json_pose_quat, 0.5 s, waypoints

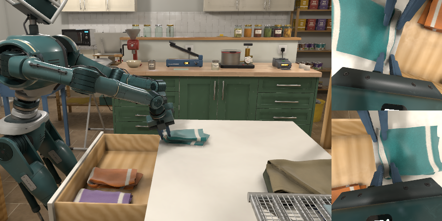R 600 -60 829, 21 41 -89, 96 7 26, 22. L 593 29 824, 17 -30 -94, -99 -6 -16, 16. Base. Camera 664 -1319 1312, -5 96 -28, 100 5 0
{"right": {"position": [0.600, -0.060, 0.829], "rotation": [0.061, -0.640, -0.730, -0.231], "gripper": 0.022}, "left": {"position": [0.593, 0.029, 0.824], "rotation": [0.051, 0.708, -0.684, 0.167], "gripper": 0.016}, "base": [0.000, 0.000, 0.000]}

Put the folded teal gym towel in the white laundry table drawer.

{"right": {"position": [0.602, -0.060, 0.829], "rotation": [0.063, -0.641, -0.730, -0.229], "gripper": 0.007}, "left": {"position": [0.596, 0.029, 0.824], "gripper": 0.007}}
